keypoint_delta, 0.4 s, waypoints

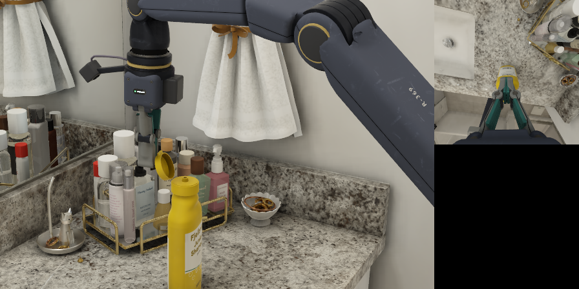R -97 378 1003, -3 100 1, 27 0 96, 0. Camera 604, 0 34 94, 100 -1 0

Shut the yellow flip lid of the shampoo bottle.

R531487491501501495504501504
